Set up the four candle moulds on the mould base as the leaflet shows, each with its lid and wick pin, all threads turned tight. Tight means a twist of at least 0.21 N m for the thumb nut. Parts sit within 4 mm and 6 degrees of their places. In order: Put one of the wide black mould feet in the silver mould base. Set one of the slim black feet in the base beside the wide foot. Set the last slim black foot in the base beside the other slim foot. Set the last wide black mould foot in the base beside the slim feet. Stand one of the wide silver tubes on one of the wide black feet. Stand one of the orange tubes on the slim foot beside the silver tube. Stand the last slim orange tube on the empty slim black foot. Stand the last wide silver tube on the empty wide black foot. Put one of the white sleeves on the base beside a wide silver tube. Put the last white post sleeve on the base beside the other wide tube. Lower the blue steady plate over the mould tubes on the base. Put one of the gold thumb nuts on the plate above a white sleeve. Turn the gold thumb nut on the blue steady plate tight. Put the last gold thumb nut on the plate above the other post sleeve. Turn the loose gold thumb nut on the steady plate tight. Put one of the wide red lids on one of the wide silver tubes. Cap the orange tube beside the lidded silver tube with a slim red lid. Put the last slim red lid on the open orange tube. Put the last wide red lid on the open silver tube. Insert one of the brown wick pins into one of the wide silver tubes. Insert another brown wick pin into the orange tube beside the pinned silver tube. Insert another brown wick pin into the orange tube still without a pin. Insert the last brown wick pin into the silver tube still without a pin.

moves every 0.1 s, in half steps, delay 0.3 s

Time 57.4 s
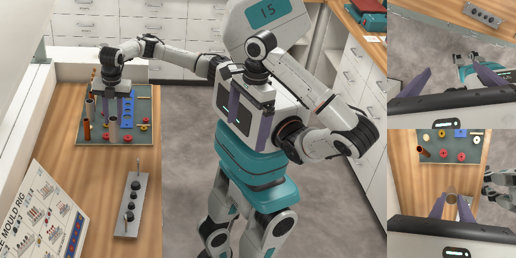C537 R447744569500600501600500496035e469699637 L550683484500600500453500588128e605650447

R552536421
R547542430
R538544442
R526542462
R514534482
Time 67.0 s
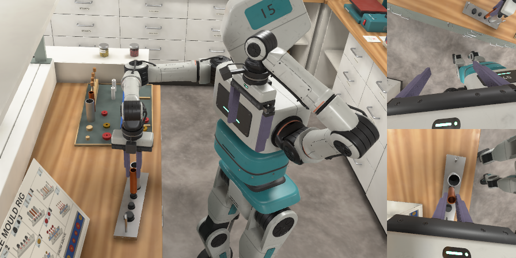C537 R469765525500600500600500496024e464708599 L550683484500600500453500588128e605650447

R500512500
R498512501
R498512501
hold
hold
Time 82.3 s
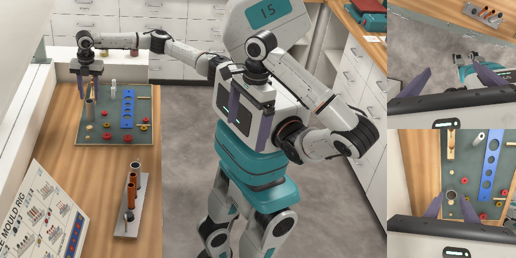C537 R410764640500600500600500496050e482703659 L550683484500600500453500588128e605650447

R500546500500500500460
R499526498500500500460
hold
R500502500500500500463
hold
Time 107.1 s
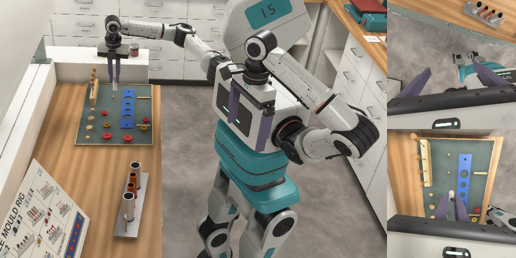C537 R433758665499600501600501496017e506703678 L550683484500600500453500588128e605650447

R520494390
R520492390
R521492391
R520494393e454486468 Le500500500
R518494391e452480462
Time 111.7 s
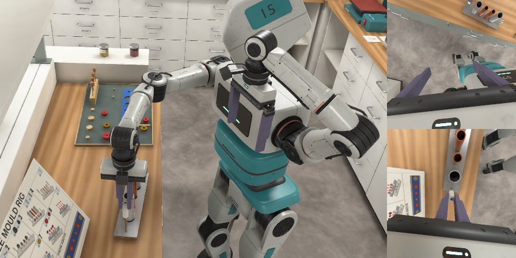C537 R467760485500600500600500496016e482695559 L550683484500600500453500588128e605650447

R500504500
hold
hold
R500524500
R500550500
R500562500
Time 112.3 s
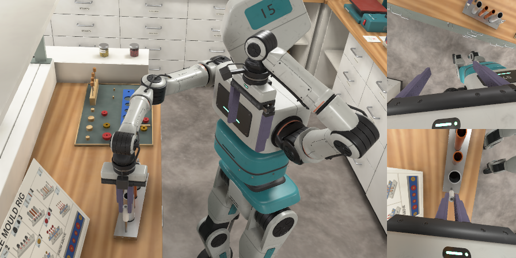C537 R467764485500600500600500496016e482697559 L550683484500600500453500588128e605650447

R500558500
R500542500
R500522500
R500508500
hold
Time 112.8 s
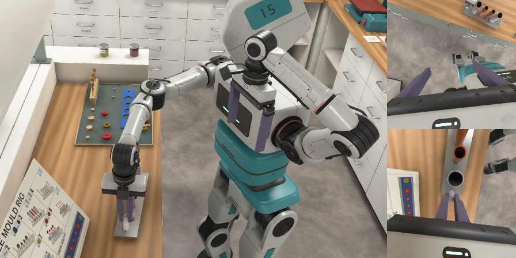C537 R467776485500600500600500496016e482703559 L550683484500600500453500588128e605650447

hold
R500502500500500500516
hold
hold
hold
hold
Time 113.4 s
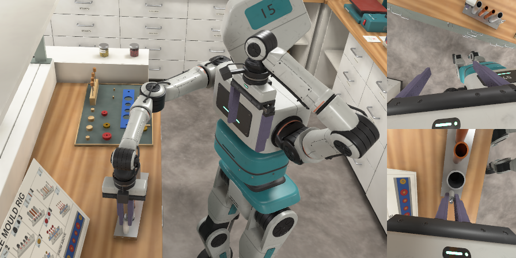C537 R467779485500600500600500496016e482705559 L550683485500600500453500588128e605650447

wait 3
R500472500
R500444503
R498420514
R496410531
R495416555500498500500
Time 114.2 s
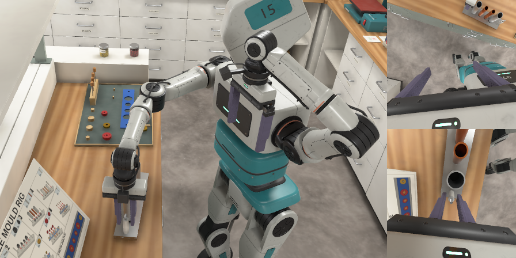C537 R467777485500600500600500496032e481704559 L550683484500600500453500588128e605650447

R492434577
R490456594502498499500
R488472604
R489488608502498499500
R490498610
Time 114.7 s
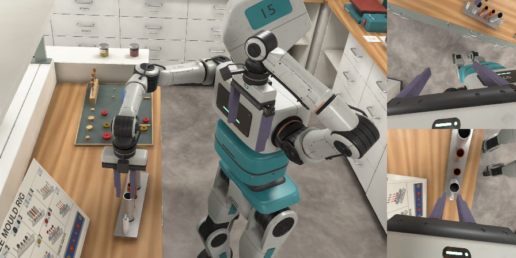C537 R466755497499600499600501497032e474692572 L550683484500600500453500588128e606650447

R490504610e483496608
R487508610503498498538
R489512608
R489512608502498499500
R490510610
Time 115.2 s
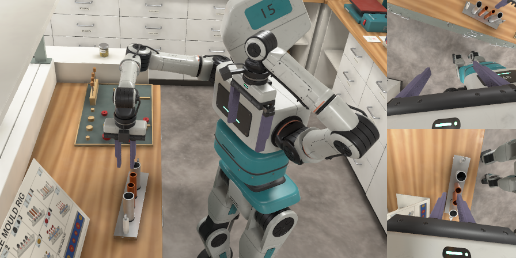C537 R462751526499600499600501499032e465690601 L550683484500600500453500588128e606650447

R490510610502498499500
R489510608502496499500
R488510607
R488510607502498499500
R489510608502498499500
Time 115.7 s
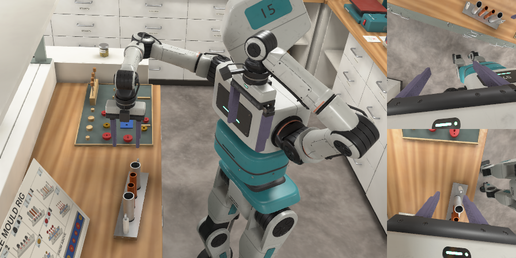C537 R459754556499600499600501501070e467693631 L550683485500600500453500588128e606650447

R489508608502498499500
R490508607502498499500
R489510606
R488510607503498500500
R488508607
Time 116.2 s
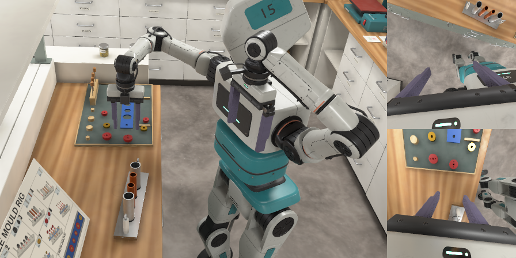C537 R456757586500600499600500503070e480698657 L550683484500600500453500588128e606650447

R489508608500498500500
R489510608500498500500
R488512607503498500500
R488514607503498500500e555512525
R489516606e550516522 Le500500503
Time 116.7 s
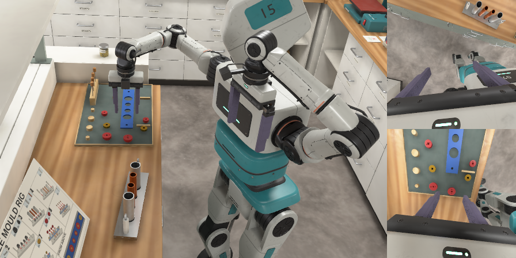C537 R452759615500600499600500505070e499702674 L550683484500600500453500588128e606650447

R488524604500498500500e544512516
R488534601e538508513
R490548594503498500500
R490560584
R492570565501498502500
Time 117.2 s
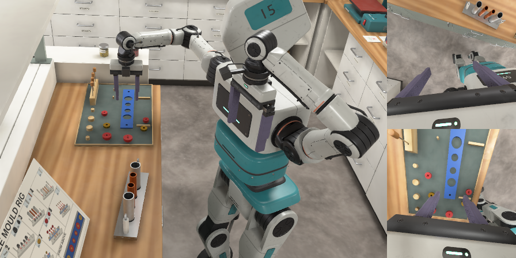C537 R448765648500600499600500507070e516706682 L550683485500600500453500588128e606650447

R495574545
R497564525
R499548508
R500524500
R500508500
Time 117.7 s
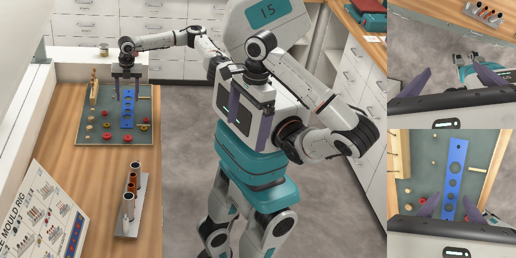C537 R447781665500600500600500509070e519706683 L550683485500600500453500588128e606650447

R500500500
hold
R500500500
R500508500
R500518500
R499518498
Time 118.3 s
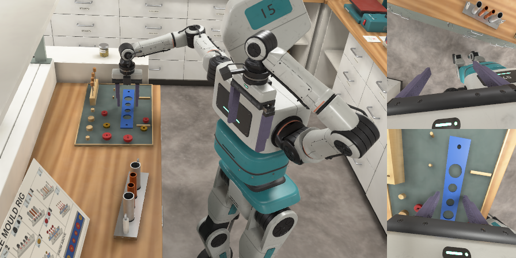C537 R446787666500600500600500509070e518705683 L550683484500600500453500588128e606650447

R500514500500500500460e499506498
R500508500500500500460
R500504500500500500460
hold
hold
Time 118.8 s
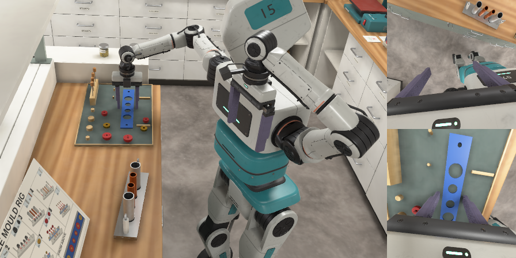C537 R446791666500600500600500509070e518706683 L550683484500600500453500588128e606650447

R500500500500500500460
R499500498500500500490
R499500498500500500490
R500500500500500500490
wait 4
R498480488
R495460471
R490454442500500503500
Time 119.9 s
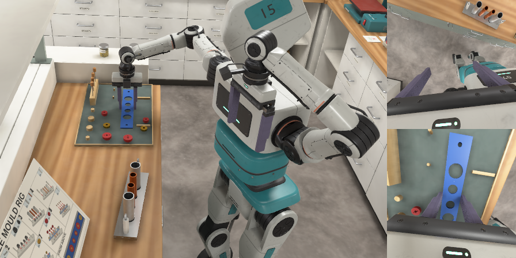C537 R446792666500600500600500509054e518706683 L550683484500600500453500588128e606650447

R488458417
R488464405500502503500
R489468399498502504500
R492472397498502504500
R494474395499502506500
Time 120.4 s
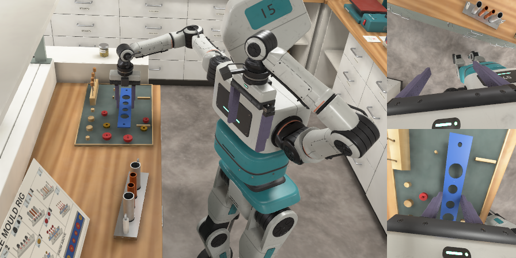C537 R445783655498600500600502508054e515705682 L550683484500600500453500588128e606650447

R496474396499502506500
R499474396498502504500
R502476396498502504500
R504476395499504506500
R506476395499504506500e441482455 Le500500500
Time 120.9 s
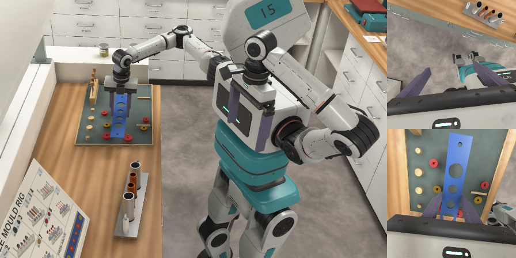C537 R443775626493600500600507506054e503704677 L550683484500600500453500588128e606650447

R508476397499502506500
R511476397499502506500
R516478398498502504500
R516476398497502505500
R519474398498504507500e450478424
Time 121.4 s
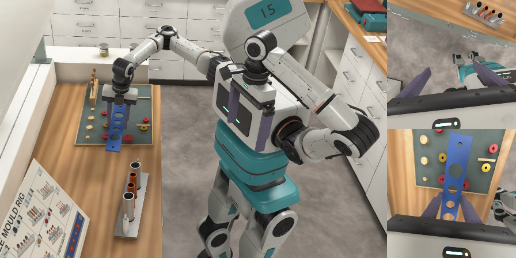C537 R444768597488599500599512503054e486700664 L550683484500600500453500588128e606650447

R523476400499504506500e453476415
R525476399499502506500e459476413
R527476399498502504500e466476405
R529476401498502504500
R533478403499502506500
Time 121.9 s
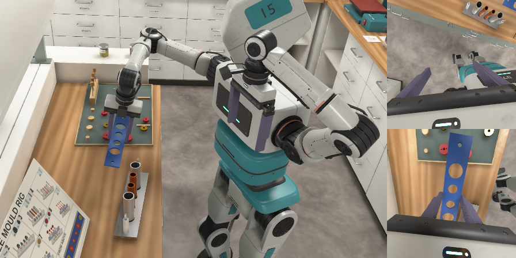C537 R450762569483599500599517500054e472695643 L550683485500600500453500588128e606650447

R537480402499502506500
R539484401
R540490405498502504500
R539502413
R534512424500500503500
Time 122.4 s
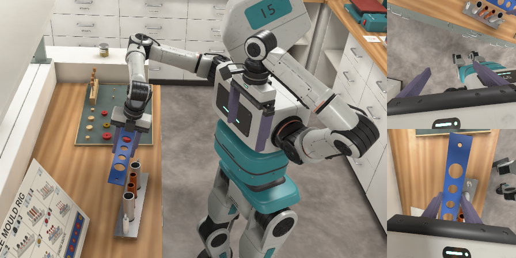C537 R459756542478598501598522498054e465689616 L550683484500600500453500588128e606650447

R525522447500500503500
R513526472
R506516488
R502506499e502494499
Re501492502
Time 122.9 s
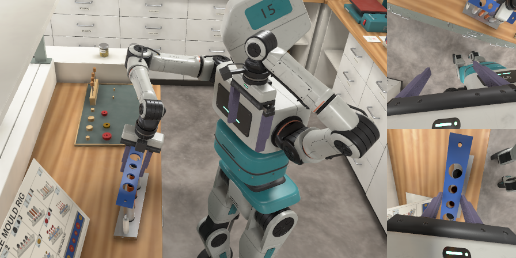C537 R468757520476597502597524496054e466689592 L550683484500600500453500588128e606650447

hold
R500500500
R500506500
R500514500
R500512500
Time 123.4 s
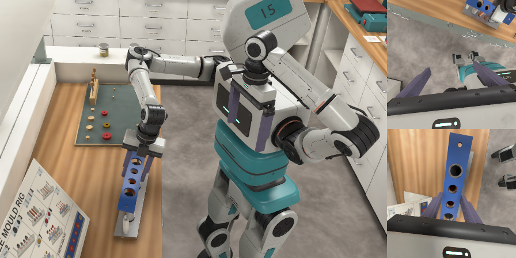C537 R469760519476597501597524496054e467689591 L550683484500600500453500588128e606650447

R500508500
R497504500
R493500501499500498500
R493500501500500490500
R497502500499500483500
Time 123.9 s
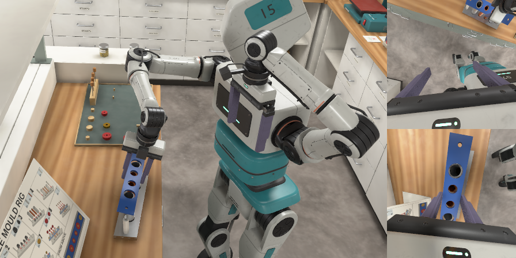C537 R469762519476597501597524496054e467690590 L550683484500600500453500588128e606650447

R499504498498500478500
R500504500498500478500
R500504500499500480500
R502506499499500483500
R503512500500500490500
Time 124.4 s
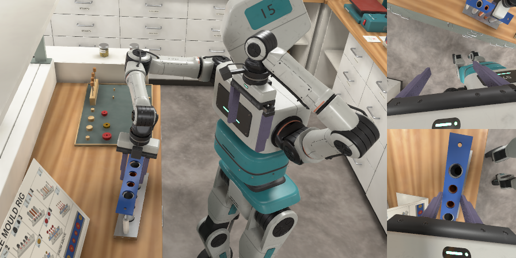C537 R468763518487599500599513496054e466693593 L550683484500600500453500588128e606650447

R503514500
R503510500
hold
hold
hold
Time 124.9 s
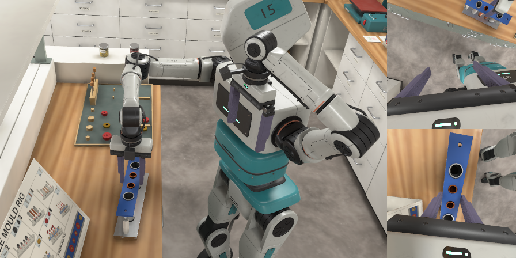C537 R468765519499600500600501497054e465696594 L550683484500600500453500588128e606650447

R498506501
R498514501
R500518500
R500516500
hold
hold
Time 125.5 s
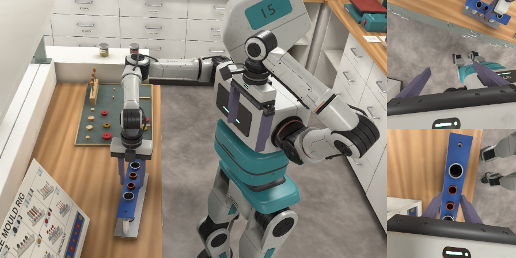C537 R468768519499600500600501496054e465698594 L550683484500600500453500588128e606650447

hold
R500508500
R502516499499502498500
R502520499
R500518500500500500500
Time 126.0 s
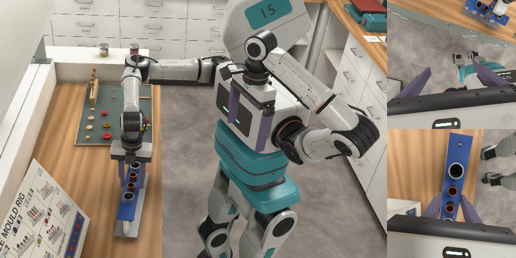C537 R468770519499600500600501496054e465698594 L550683484500600500453500588128e606650447

R500512500
hold
hold
hold
R500504500
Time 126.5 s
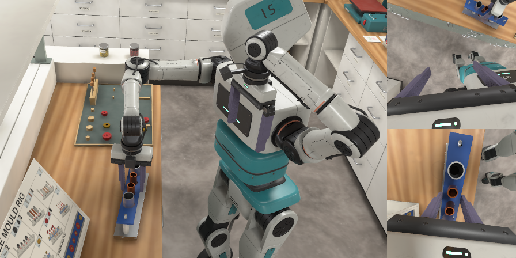C537 R469773519500600501600500496054e465700593 L550683485500600500453500588128e606650447

R498502501
hold
R500500503
R498498501
hold
R498500497
R499500496
hold
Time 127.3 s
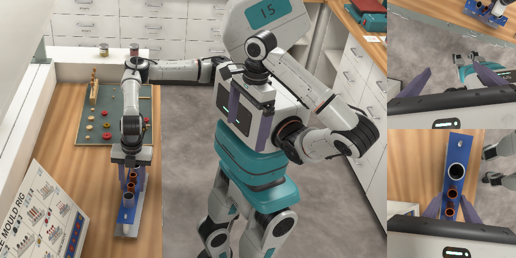C537 R468774519500600500600500496054e465700594 L550683485500600500453500588128e606650447

R502500496
R503500498
R504500499
hold
R501498502
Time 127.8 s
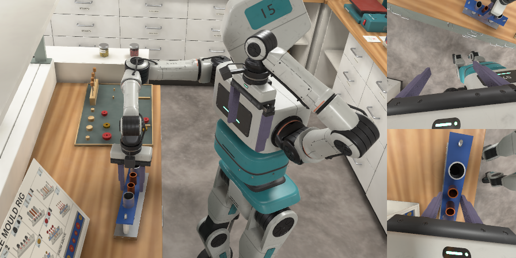C537 R468774519500600500600500496054e465700593 L550683485500600500453500588128e606650447

hold
R500500503
R497500502
R496500501
R499502498
R502504496
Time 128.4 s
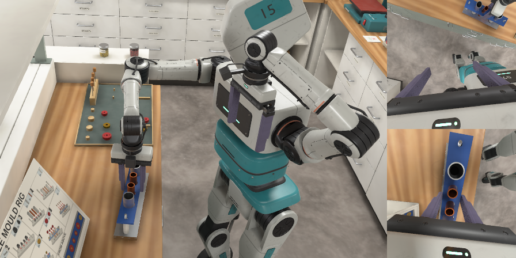C537 R469774519500600500600500496054e465700594 L550683484500600500453500588128e606650447

hold
hold
hold
R500502500502500499516
hold
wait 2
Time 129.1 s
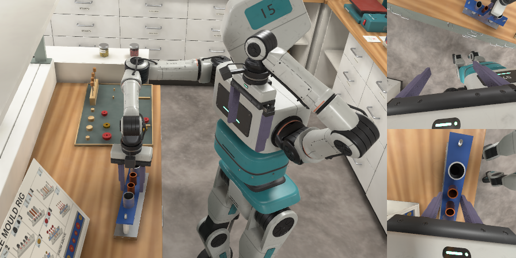C537 R468774519500600499600500496054e465701594 L550683485500600500453500588128e606650447

hold
hold
R501478504
R502456512
R500452536
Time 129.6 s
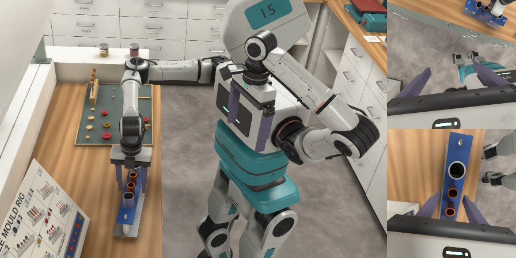C537 R468774518500600500600500496070e465701594 L550683484500600500453500588128e606650447

R501462563500498500500
R500476587
R501490598500498500500
R501500601502498499500
R501506601502498499468
